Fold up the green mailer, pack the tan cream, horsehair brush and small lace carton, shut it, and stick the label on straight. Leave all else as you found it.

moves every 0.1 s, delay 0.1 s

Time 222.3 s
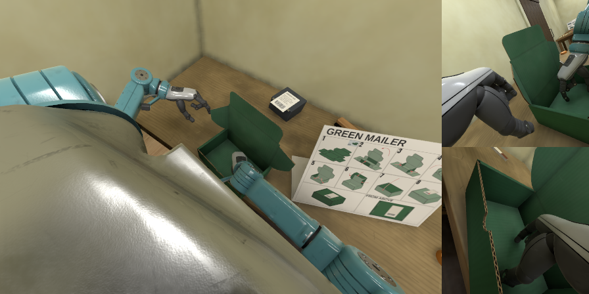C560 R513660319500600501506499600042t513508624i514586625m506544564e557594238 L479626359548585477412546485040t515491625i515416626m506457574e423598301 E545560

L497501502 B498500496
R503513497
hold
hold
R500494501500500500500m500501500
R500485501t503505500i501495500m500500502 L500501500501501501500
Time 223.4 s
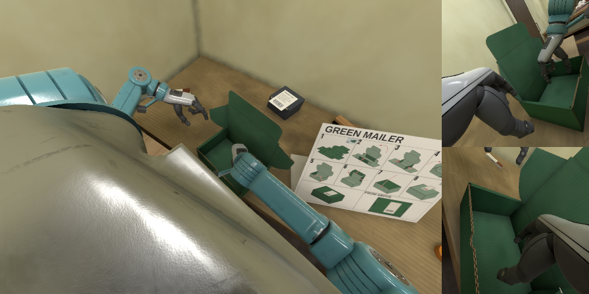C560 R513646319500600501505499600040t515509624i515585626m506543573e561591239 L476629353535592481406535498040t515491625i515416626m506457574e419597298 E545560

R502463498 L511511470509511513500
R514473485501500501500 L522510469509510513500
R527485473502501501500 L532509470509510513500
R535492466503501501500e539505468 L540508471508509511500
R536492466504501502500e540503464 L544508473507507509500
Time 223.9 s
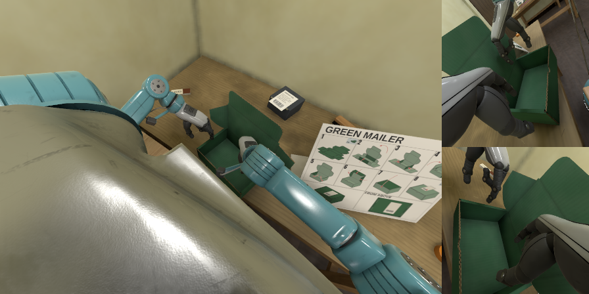C560 R519630313499600503506497600042t515507624i515586626m506543574e571589236 L483634339509599494403510520040t515491625i515416626m506457574e416597292 E545560

R537493467507502504500e539503455 L545508476504504505500
R538494468511504505500e536503445 L543511480
R539495469513504506500 L527524488
R538496472514504507500 L510538496e511507489
R533498480515505507500 L500545500e507506488
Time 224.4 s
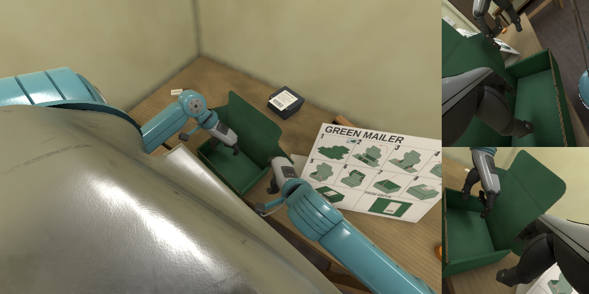C560 R538626297492598519511482598042t515507624i515586626m506543574e590590211 L503641328500600500404500527040t515491625i515416626m506457574e427602293 E545560

R528499487516505507500 L499544500e507505491
R525500491517505508500 L499534500
R523500492516504507500 L500521500
R514501494510503504500 L500514500
R505501498 L500512500
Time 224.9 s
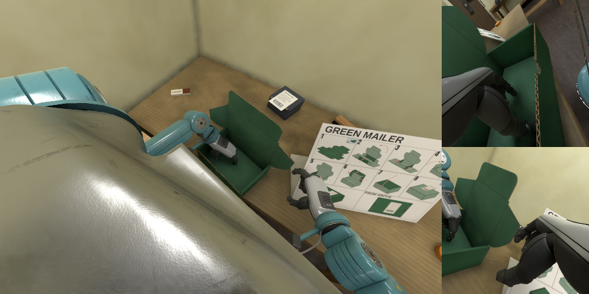C560 R553624290482587547523457588042t515507624i515586626m506543574e594590184 L503660328500600500404500527040t515491625i515416626m506457574e430605289 E545560

L498513500
Lt499498500
Lt499497500i499497500
hold
hold
Lt499496500
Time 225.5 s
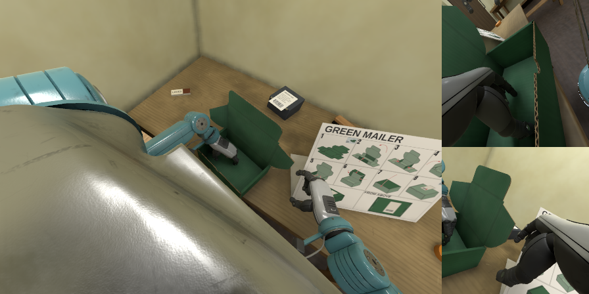C560 R554625290482585550524455586042t515507624i515586626m506543574e593591182 L504660328501600500404501527041t516492624i515417625m506457574e430605290 E545560

R501500503 L498513500i499497499
Li499496500
Lt498495501i499496500
hold
hold
Lt498495500
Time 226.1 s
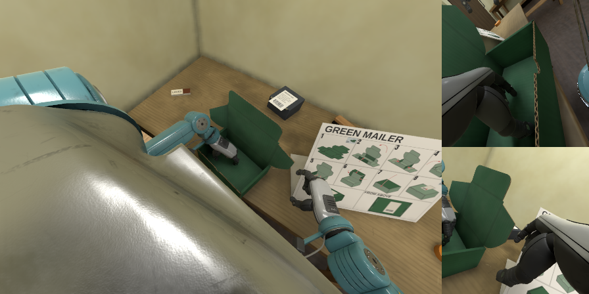C560 R554624291482585550524455586042t515507624i515586626m506543574e593591182 L504660328500600500404500527041t515492624i515417625m506457574e430605290 E545560

R502503505 Li499496500
R506506509 Lt498494500
R507506515 Li499495500
R506504521
R499501524 Lt498494500i499495501
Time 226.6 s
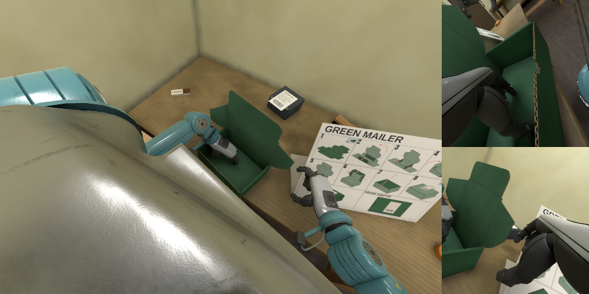C559 R556626295482585550524455586042t515507624i515586626m506543574e593591185 L504660328500600500404500527040t515492624i515416625m506457574e430605290 E545560

R490500522
R484501513e493506516
R482501501 Lt498493500
R482501493
R482502489
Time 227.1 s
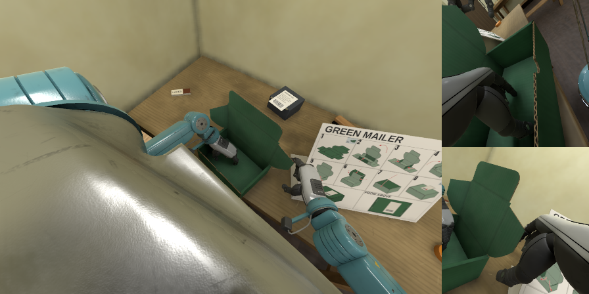C560 R550626300482585550524455586042t515507624i515586626m506543574e590594193 L504660328501600500404501527040t515491624i515416626m506457574e430605290 E545560

R481503490
R480503492 Li499494500
R479503495 Lt498493500
R477502500i501499500
R477501505
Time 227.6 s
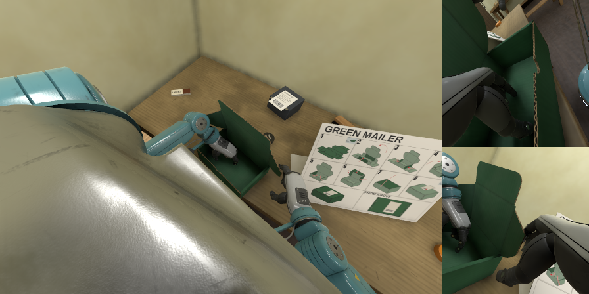C560 R540628296483585550525455586043t515507624i514588625m506543574e584598190 L504660328501600500404501527040t515491624i515416626m506457574e430605290 E545560

R479499510i502498500e489507515 Li499494499
R483497515 Lt498492500
R488495520
R501496512 Li499494500
R521498495i502501500
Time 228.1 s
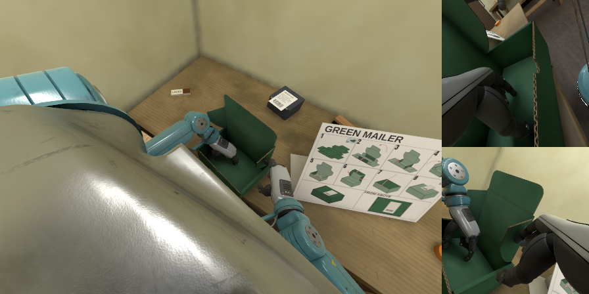C560 R531626301482585550525455586042t515507624i514585625m506543574e578602197 L504660328500600500404500527040t515491624i515416625m506457574e430605290 E545560

R532502478i502501500
R531502469i501501500e524483463
R521502474i500501500 Lt499493500i499495500
R510501488i499501500
hold
